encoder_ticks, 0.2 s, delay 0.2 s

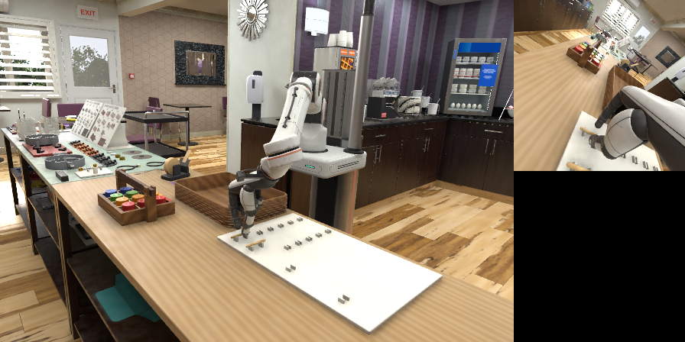R joints -32 67 50 -66 112 102, 674 236 831, 0 -6 -100, -17 -98 6, 6, tips 21 46 177, 22 86 178, 9 62 105, -14 57 94, -30 56 85. Torso joints 545. Base. Camera 1314 938 1248, -68 -69 -25, -72 70 3
1684,2811,2615,1301,3325,3208,6,21,46,177,22,86,178,9,62,105,-14,57,94,-30,56,85,545,0,0,2048

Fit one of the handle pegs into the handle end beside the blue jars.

1684,2833,2602,1310,3312,3219,2,21,49,177,22,85,178,9,62,106,-14,57,95,-30,55,85,545,0,0,2048
